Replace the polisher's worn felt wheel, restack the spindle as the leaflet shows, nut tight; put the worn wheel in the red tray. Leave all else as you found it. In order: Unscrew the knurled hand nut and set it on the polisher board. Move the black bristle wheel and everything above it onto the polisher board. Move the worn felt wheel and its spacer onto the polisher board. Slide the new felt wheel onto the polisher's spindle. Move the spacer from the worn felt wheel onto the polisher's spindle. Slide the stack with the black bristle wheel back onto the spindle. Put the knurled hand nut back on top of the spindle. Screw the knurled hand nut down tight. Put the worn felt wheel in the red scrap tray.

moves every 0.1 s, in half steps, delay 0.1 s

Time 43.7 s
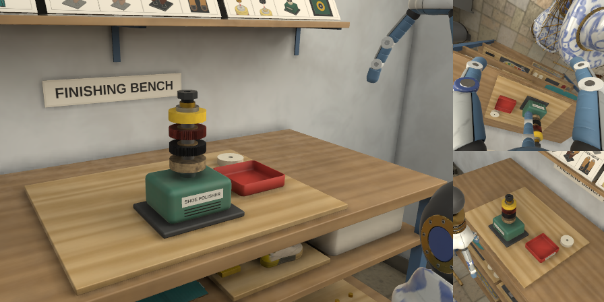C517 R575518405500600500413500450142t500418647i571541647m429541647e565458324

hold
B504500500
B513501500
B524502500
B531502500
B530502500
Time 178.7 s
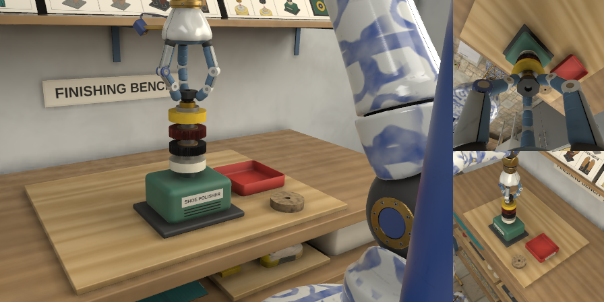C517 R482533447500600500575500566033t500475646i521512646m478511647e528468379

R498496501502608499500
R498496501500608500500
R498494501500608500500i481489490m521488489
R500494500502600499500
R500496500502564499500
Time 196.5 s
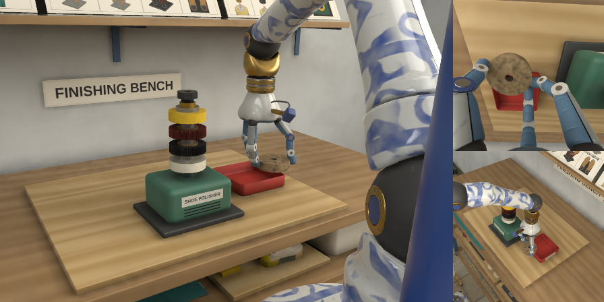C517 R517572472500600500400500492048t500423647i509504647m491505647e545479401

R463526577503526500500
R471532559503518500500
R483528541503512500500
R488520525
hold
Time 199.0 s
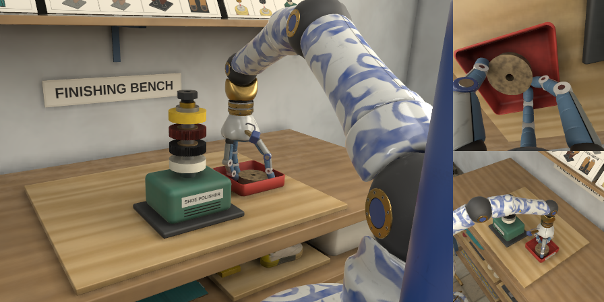C517 R509589491500600500402500518053t500422648i511506646m489506646e536502417

Rt500494499i501500500m499501500
Rt500490497i499499501m501499501
Rt500496498m502499501
Rt500500499
Ri499500500
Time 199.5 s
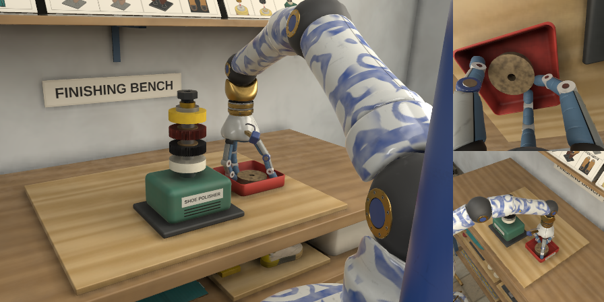C517 R509589491500600500402500518065t500415646i516509646m484509646e536502417

Rt500502500
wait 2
R500490500
R500478500
R500460500m500501500
R500452500
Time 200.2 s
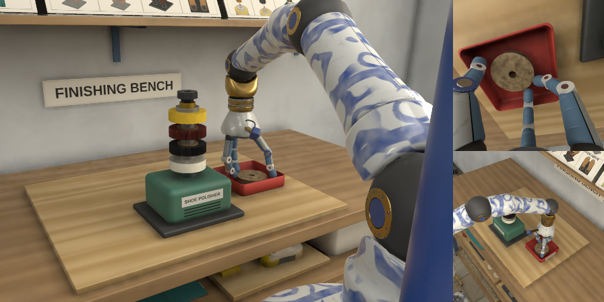C517 R509586491500600500402500518061t500418646i515509647m486508647e536501417

R500458500
R500470500
R500484500
hold
hold
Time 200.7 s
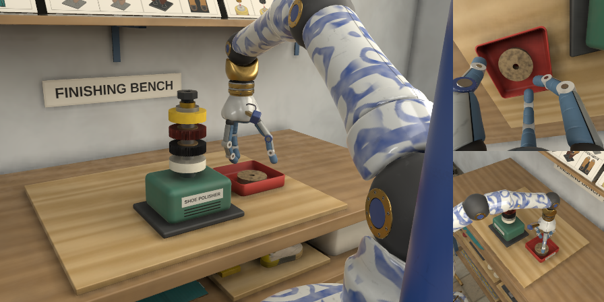C517 R509578491500600500402500518062t500418646i515509647m486509647e536498415

hold
R502492499t500524502i528516500m472516500
R502480496500496500500t500527501i532519500m467519500
R510462490500492500500t500516499i532519499m467519499
R519450482500486500500t500496498i523514498m476513498
R531440468500480500500t500490499i516509499m484509499
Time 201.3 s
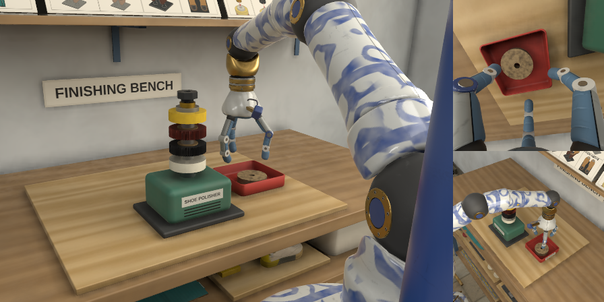C517 R510574490500600500401500515089t500442647i543525647m457525648e537496414

R543436457498474501500
R554440448497470500500i504502500m496502500
R557448445497470500500
R551456450499476498500
R543464460499482498500
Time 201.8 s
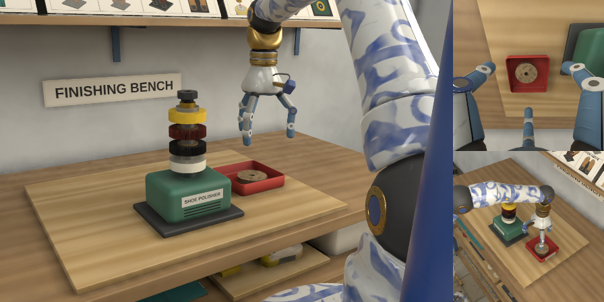C517 R521559479500600501400500492120t500432646i559534647m441534647e546480402

R529476472497490500500
R517486483498494501500
R507494493
R503498498
hold
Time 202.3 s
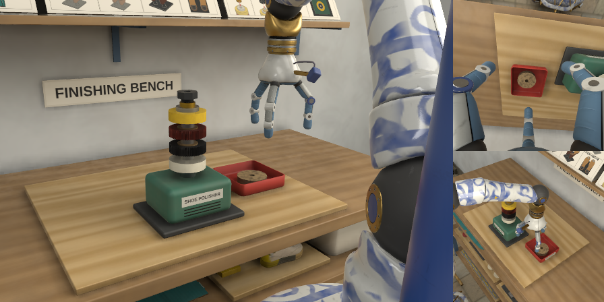C517 R528553472500600501402500482120t500432646i559534647m441534647e550474395

hold
hold
hold
hold
hold
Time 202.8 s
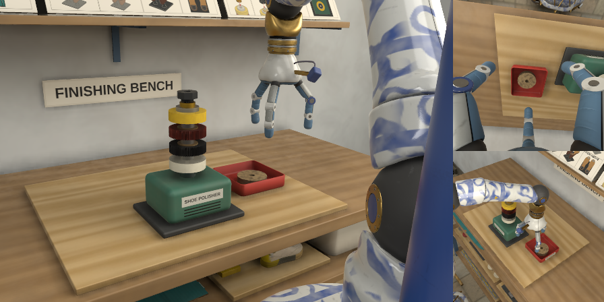C517 R528553472500600500402500483120t500432646i559534647m441534647e550474395

hold
hold
hold
hold
hold
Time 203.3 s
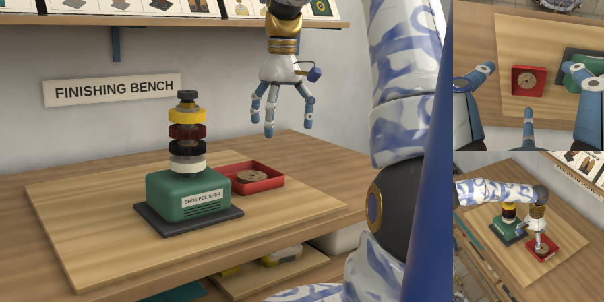C517 R528553472500600500402500483120t500432646i559534647m441534647e550474395

done
